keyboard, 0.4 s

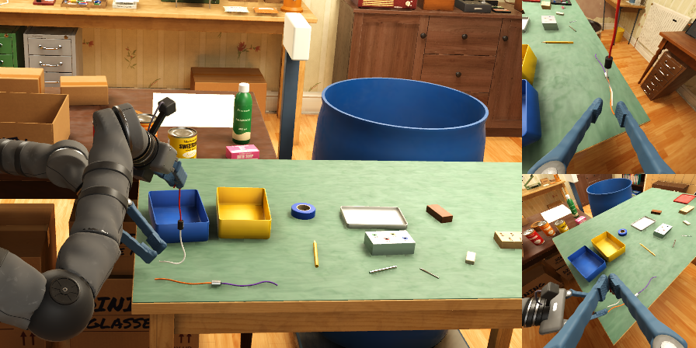R -127 617 1404, 33 63 70, 90 0 -43, 0. L -174 789 1423, 74 61 -28, -35 0 -94, 26. Camera 846, 2 39 92, 100 -6 0

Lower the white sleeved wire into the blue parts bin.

R> x1 L> d21 f4 s9 q1
